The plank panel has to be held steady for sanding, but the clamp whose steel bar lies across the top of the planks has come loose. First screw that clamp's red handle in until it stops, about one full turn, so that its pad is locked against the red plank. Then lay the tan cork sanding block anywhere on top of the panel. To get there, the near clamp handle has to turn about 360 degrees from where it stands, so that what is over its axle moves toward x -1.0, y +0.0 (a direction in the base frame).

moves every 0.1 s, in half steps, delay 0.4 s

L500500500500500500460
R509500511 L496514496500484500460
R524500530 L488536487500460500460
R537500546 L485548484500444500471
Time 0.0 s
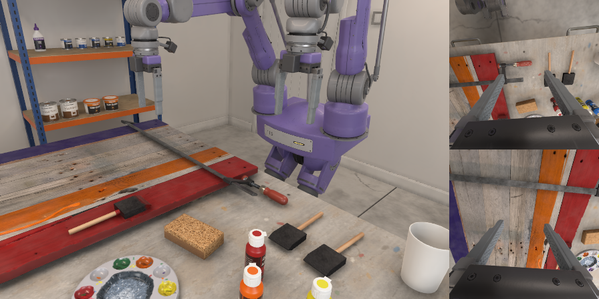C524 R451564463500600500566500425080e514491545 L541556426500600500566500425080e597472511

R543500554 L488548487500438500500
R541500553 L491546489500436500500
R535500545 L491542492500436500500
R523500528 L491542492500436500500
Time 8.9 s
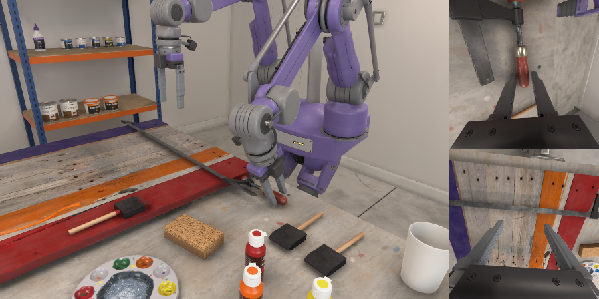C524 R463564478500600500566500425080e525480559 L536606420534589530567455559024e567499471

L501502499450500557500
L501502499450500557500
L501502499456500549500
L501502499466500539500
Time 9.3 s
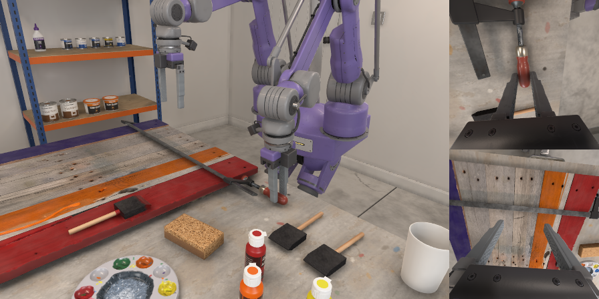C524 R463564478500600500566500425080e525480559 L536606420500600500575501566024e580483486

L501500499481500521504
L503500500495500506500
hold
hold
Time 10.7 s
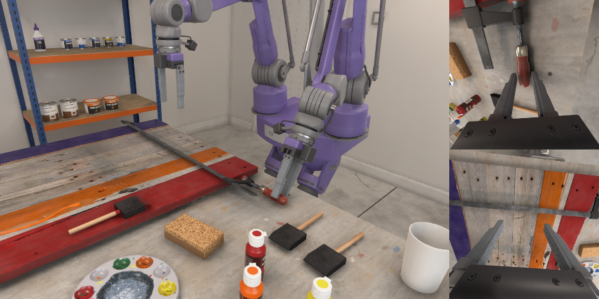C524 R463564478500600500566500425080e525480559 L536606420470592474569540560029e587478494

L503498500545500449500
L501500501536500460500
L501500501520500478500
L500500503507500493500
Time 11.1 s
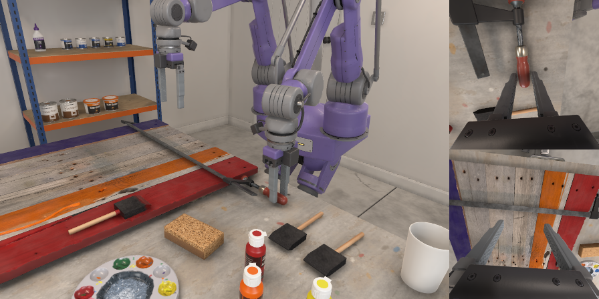C524 R463564478500600500566500425080e525480559 L536606420511599510574485565029e578485484

hold
hold
L500500500499500501488
L501500499495500506500
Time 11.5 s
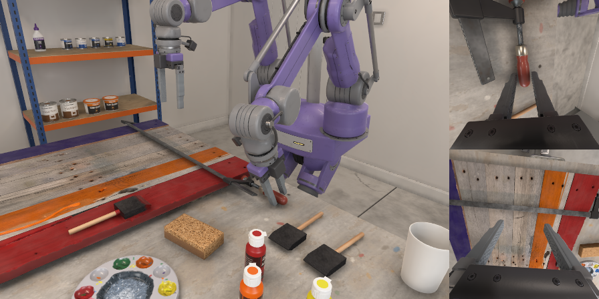C524 R463564478500600500566500425080e525480559 L536606419535589530567454559029e568499471

L501500499481500521500
L501500499467500537500
L503500500456500549500
L501500499451500555500
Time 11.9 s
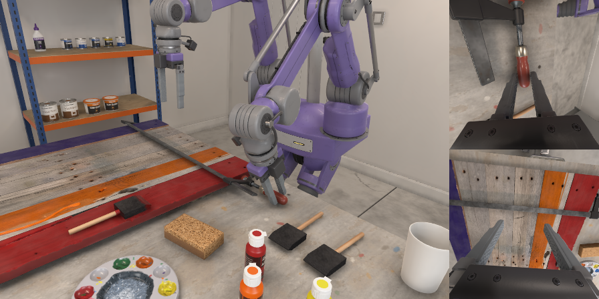C524 R463564478500600500566500425080e525480559 L536606420534589530567455559024e567499471

L501502499450500557490
L501502499450500557500
L501502499456500549500
L501502499466500539500
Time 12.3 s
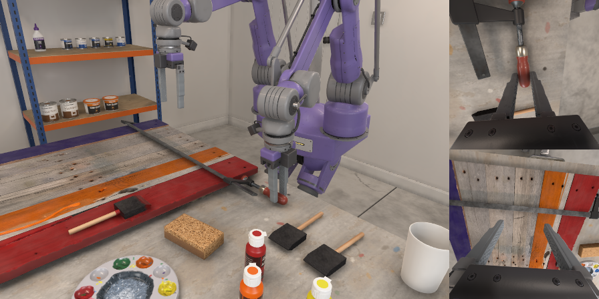C524 R463564478500600500566500425080e525480559 L536606420505600505575493566024e577487482

L501500499481500521500
L503500500495500506500
hold
hold
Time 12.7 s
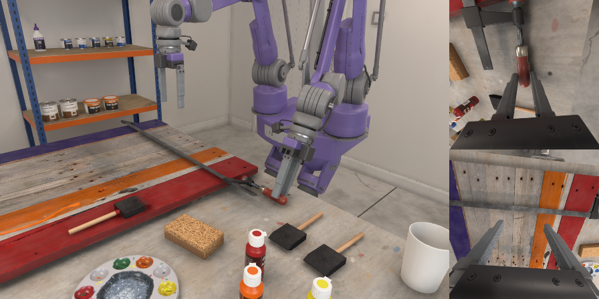C524 R463564478500600500566500425080e525480559 L536606420466589471567545559023e587478494

hold
hold
L501500499500500497510
L501500499504500496505
L500502500517500481500
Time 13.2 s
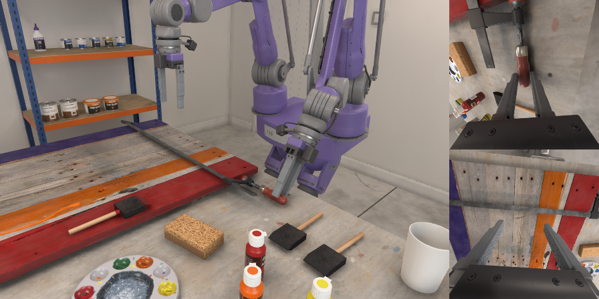C524 R463564478500600500566500425080e525480559 L536606420460585466564552556023e588478494

L501506501533500463500
L500502500542500449500
L500500500548500443500
L500500500552500442500
L500500500550500443500
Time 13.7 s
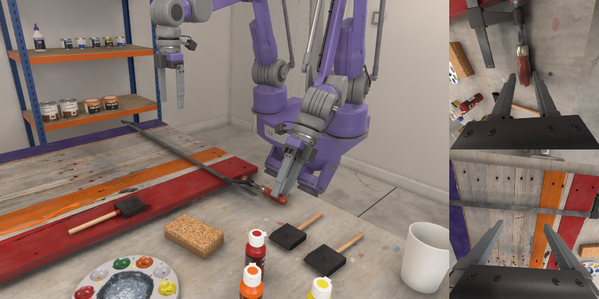C524 R463564478500600500566500425080e525480559 L536606420470592474569540560028e587478494

L501498501544500451500
L501498501536500460500
L501500501521500476500
hold
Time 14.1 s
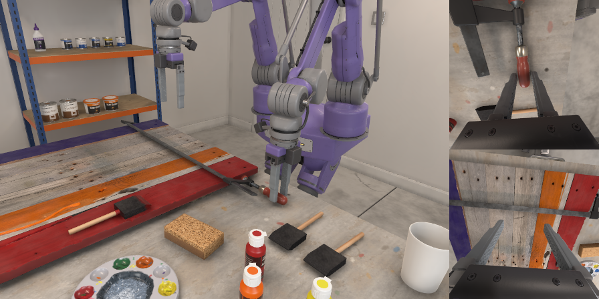C524 R463564478500600500566500425080e525480559 L536606420511599510574485565028e574489479

hold
hold
L500500500499500501490
L500500500496500504500
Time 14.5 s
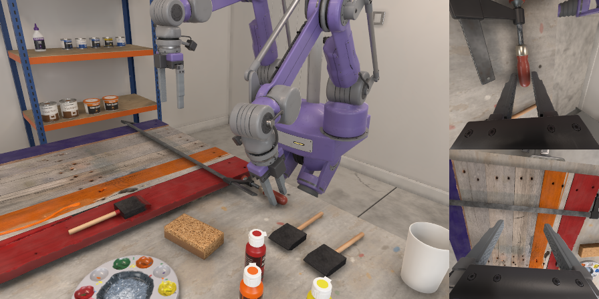C524 R463564478500600500566500425080e525480559 L536606420535589531567454558028e567499471

L500500500481500521500
L500500500467500537500
L501500501456500549500
L500500500451500555493
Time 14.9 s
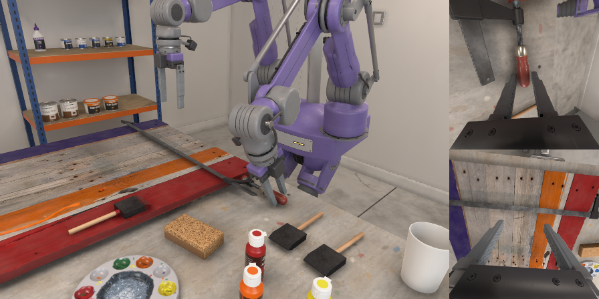C524 R463564478500600500566500425080e525480559 L536606420534589530567454559026e567499471

L500502500450500557504
L500502500451500555500
L500502500458500548500
L500502500466500539500
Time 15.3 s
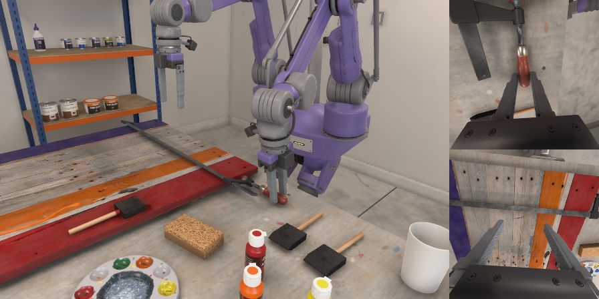C524 R463564478500600500566500425080e525480559 L536606420505600504575494566024e580483487

L500500500481500521500
L500500500495500506500
hold
hold
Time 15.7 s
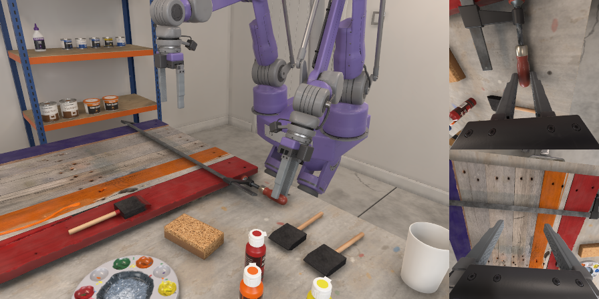C524 R463564478500600500566500425080e525480559 L536606420469591473569541560024e587478495

L500500500501502499510
L500500500504502496505
L500502500517500481500
L501504501532500464500
L501502499542500452500
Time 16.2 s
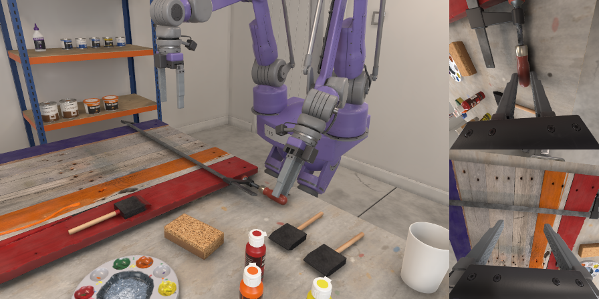C524 R463564478500600500566500425080e525480559 L536606420461585466564552556024e588478494

L500500500549500445500
L500500500552500442500
L500500500552500442500
L501500501544500448500
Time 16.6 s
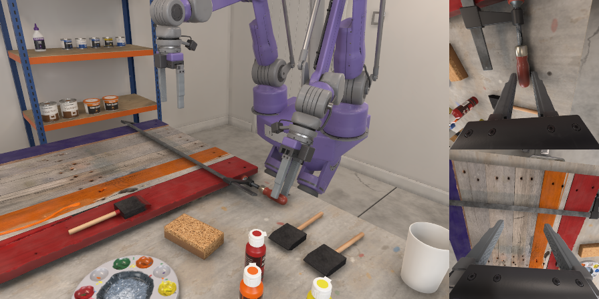C524 R463564478500600500566500425080e525480559 L536606420474594477571535562029e587478494

L501498501534500458500
L501498501520500478500
L500500503508500494500
hold
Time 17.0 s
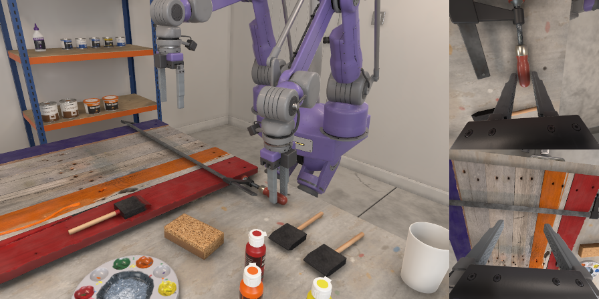C524 R463564478500600500566500425080e525480559 L536606420516598515573478564029e574489479

hold
L499502499499500501488
L500502497495500506500
L500500500481500521500
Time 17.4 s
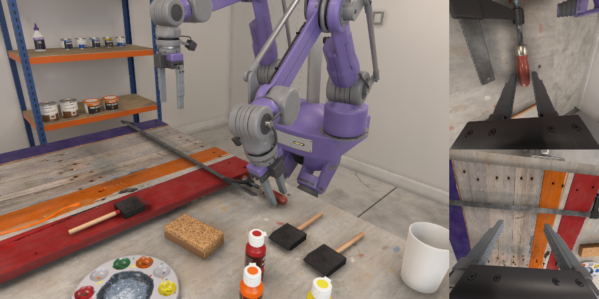C524 R463564478500600500566500425080e525480559 L536606420535589531567454558029e567499471

L501500501467500537500
L501500501456500549500
L501500501451500555500
L500502500450500557500
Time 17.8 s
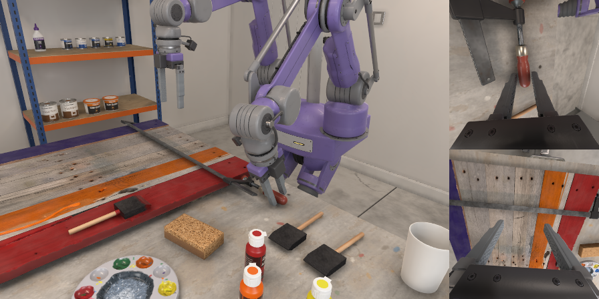C524 R463564478500600500566500425080e525480559 L536606419533590529568456559026e568498472

L500502500451500555490
L500500500458500548500
L500500500467500537500
L500500500481500521500
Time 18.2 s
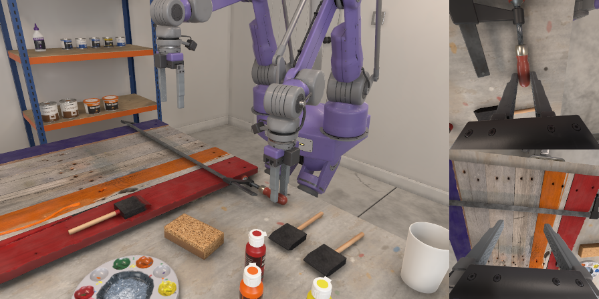C524 R463564478500600500566500425080e525480559 L536606420499600499575501566024e581483486

hold
hold
hold
hold
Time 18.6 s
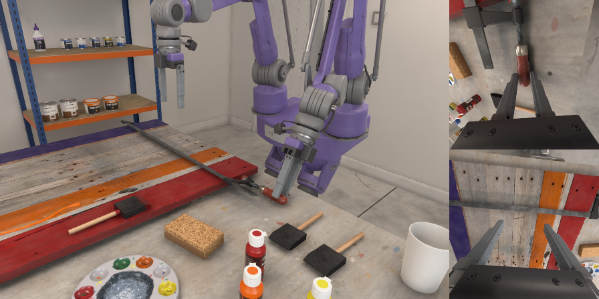C524 R463564478500600500566500425080e525480559 L536606420461586467565551557024e588478494

L500500500500500500510
L500500500501500499505
L501500501503500497500
L503504503507500493500
L500506500524500473500
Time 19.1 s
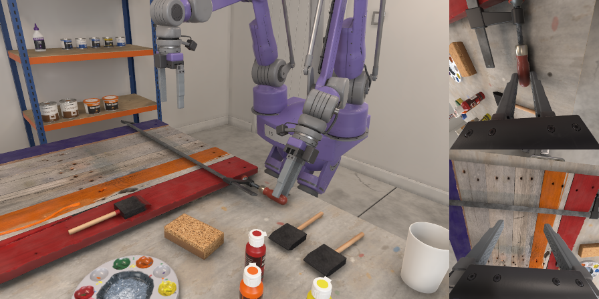C524 R463564478500600500566500425080e525480559 L536606420461585466564552556024e588478494

L499504501542500452500
L500502500552500439500
L501502499557500433500
L503502500557500436500
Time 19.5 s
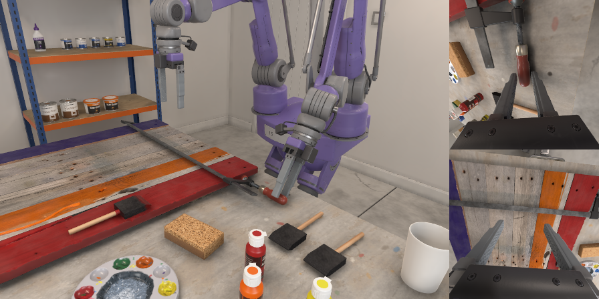C524 R463564478500600500566500425080e525480559 L536606420465589470567546558028e588478494

L501500501549500445500
L500498503529500467500
L502498504511500488500
hold
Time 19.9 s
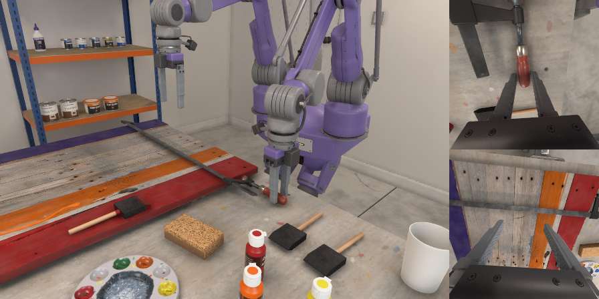C524 R463564478500600500566500425080e525480559 L536606419510599509575487565029e579485484

hold
L499502499499500501471
L499502499495500506500
L500500500483500519500
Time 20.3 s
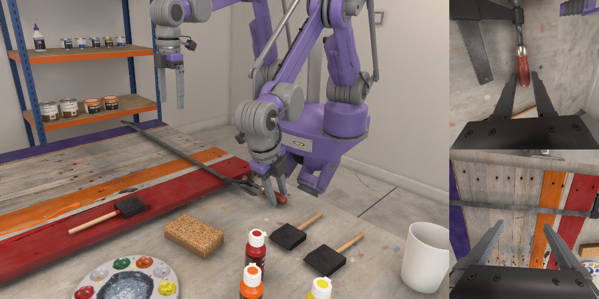C524 R463564478500600500566500425080e525480559 L536606420530592527569460560029e569496473

L500500500469500534500
L500500500463500542500
L500500500462500543500
L500500500464500540500
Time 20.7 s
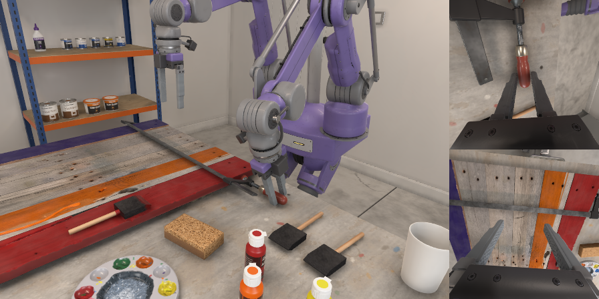C524 R463564478500600500566500425080e525480559 L536606420527593523570464561024e570495474

L501500499469500534500
L500500500477500525500
L500498500484500518500
L500498500491500510500
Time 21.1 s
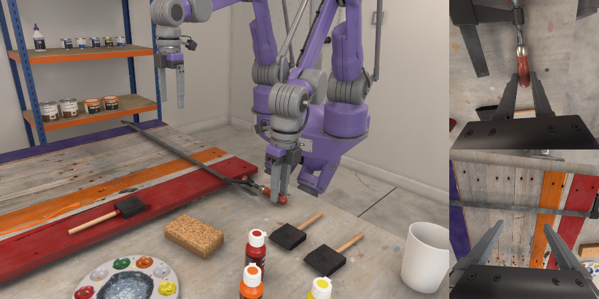C524 R463564478500600500566500425080e525480559 L536606420496600497575505566024e580483486

hold
hold
L501498501499500501540
L503496500499500501540
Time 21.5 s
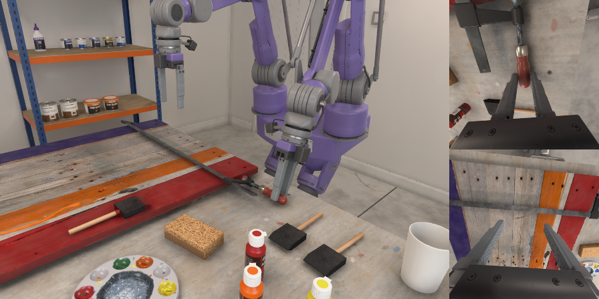C524 R463564478500600500566500425080e525480559 L536606419479596482572528563024e585479492

L503494500499500501540
L500488500499500501540
L497470500500500500538
L493450496503500500500
L472438478506496500500
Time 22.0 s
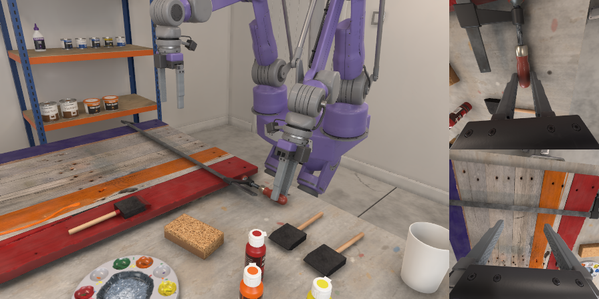C524 R463564478500600500566500425080e525480559 L536606419479596481572528563027e586479493

L446436458508494497500
L427450443512492495500
L417466434515490495500
L411478432517488493500
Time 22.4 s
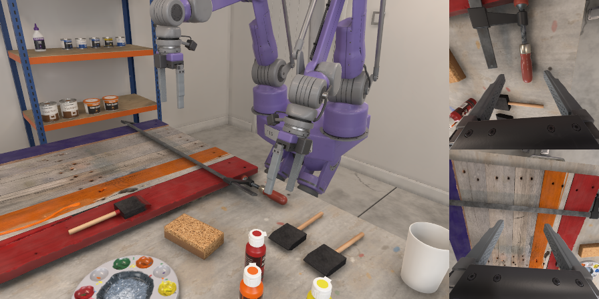C524 R463564478500600500566500425080e525480559 L535600419479596482572528563080e588477497

L411488432517488493500
L412498433517490493500
L415504433514490494500
L421512438511490494500
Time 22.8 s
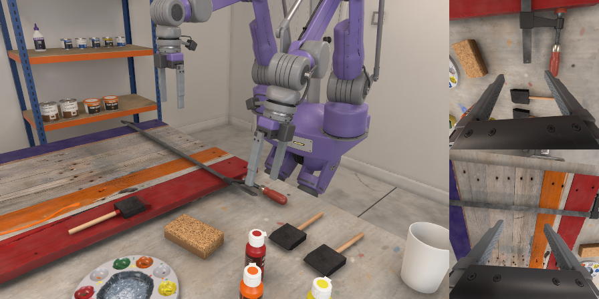C524 R463564478500600500566500425080e525480559 L520588408483598490569519570080e583481490

L430518446508494497500
L442522454504496498500
L454522465503498500500
L475516480
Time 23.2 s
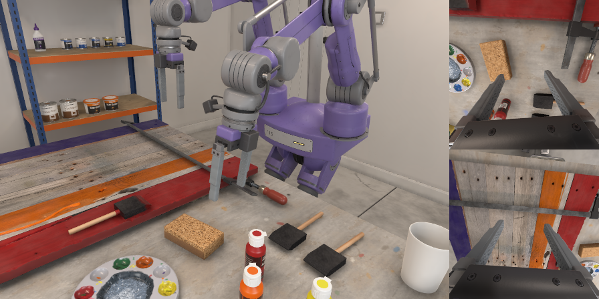C524 R463564478500600500566500425080e525480559 L501587393490599501563506577080e568498472

L493506493
hold
hold
L500534500500498500500
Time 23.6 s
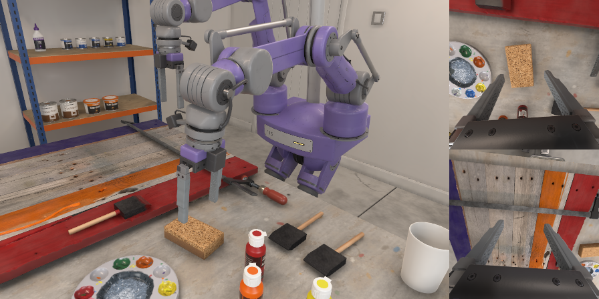C524 R463564478500600500566500425080e525480559 L488591383492599506561500579080e558522460

L499566501
L497564503500498500500
L497548503
L499526501
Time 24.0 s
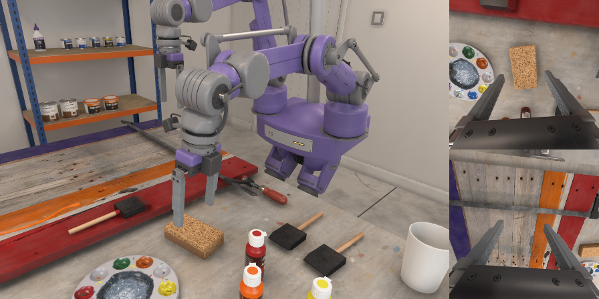C524 R463564478500600500566500425080e525480559 L487592382492599506561500579080e557524459

hold
L500500500
hold
L500500500500500500475
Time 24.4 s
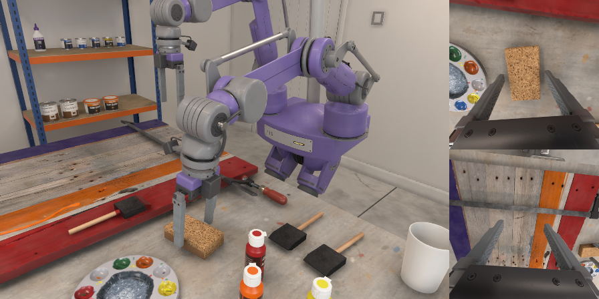C524 R463564478500600500566500425080e525480559 L487605382492599506560500580080e556526459

hold
hold
hold
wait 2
L500496500
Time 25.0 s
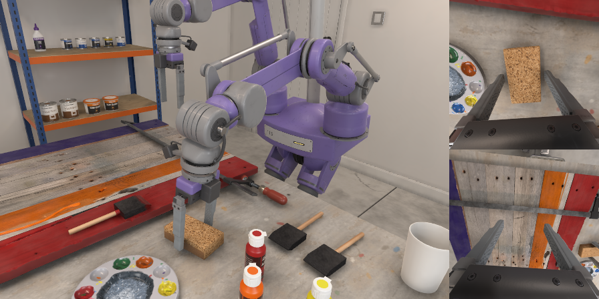C524 R463564478500600500566500425080e525480559 L486606382492599506560500580070e556527459

L500480500500500500492
L500462500
L501444501
L501436501
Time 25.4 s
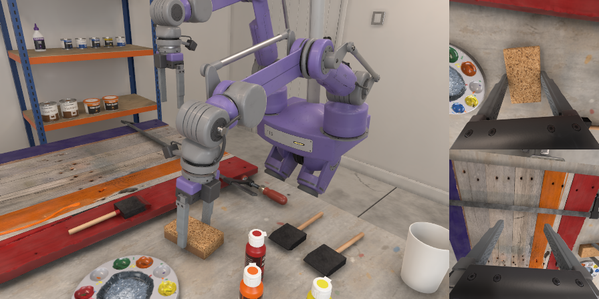C524 R463564478500600500566500425080e525480559 L486606382492599506560500580061e556527459

L500458500
hold
hold
L500500500
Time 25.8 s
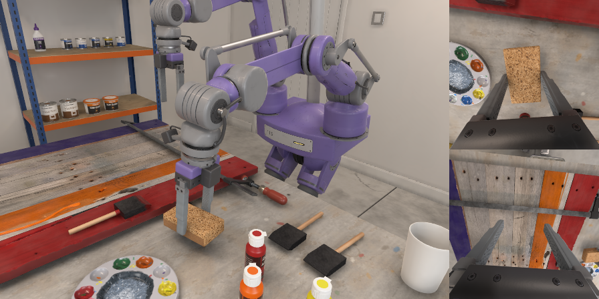C524 R463564478500600500566500425080e525480559 L487594382492599506560500580061e557524459

hold
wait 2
L483490531
L464480564
L453478586
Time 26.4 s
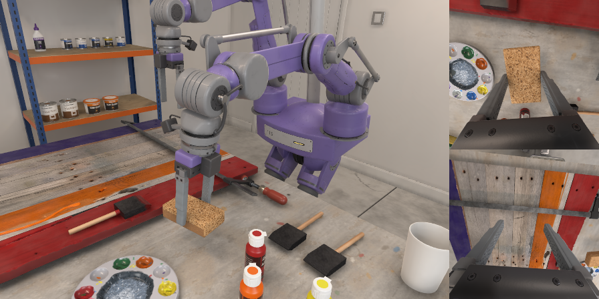C524 R463564478500600500566500425080e525480559 L487593382492599506560500580061e557524459

L450484595
L449492597
L449498597
L450506595
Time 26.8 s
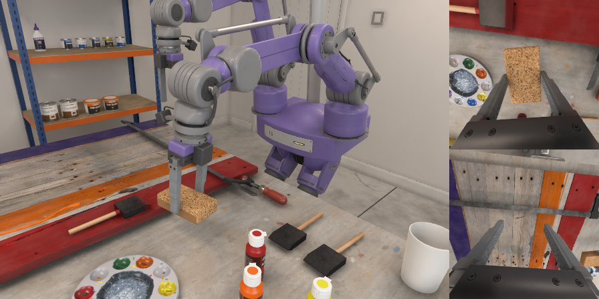C524 R463564478500600500566500425080e525480559 L481590391492599506559500580061e556518463

L453516589
L460528572
L470536551
L485536529
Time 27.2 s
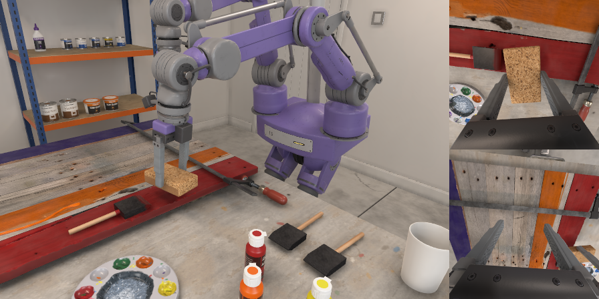C524 R463564478500600500566500425080e525480559 L470589413492599506560500580061e554508474

L495528512
L497514503
hold
L500502500
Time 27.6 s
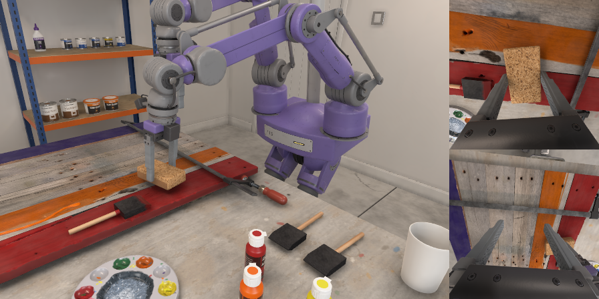C524 R463564478500600500566500425080e525480559 L462596428492599506559500580061e551507480

hold
L500502500500500500519
hold
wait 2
L501496499
